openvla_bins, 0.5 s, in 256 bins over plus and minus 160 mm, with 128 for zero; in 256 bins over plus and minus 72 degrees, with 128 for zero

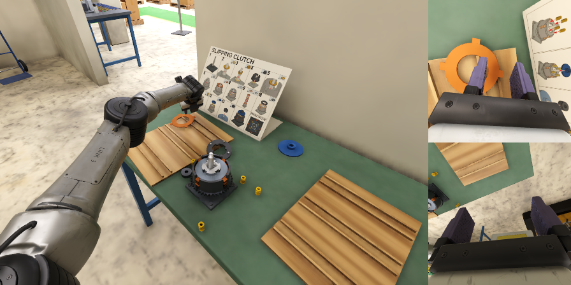R 320 63 198, 0 76 65, 52 56 -65, 94. L -108 -156 946, -14 26 95, 92 -32 22, 40. Base. Camera 569, 0 -76 -65

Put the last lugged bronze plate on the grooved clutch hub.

128 128 128 128 128 128 255 127 141 139 126 129 127 108 128 128 128
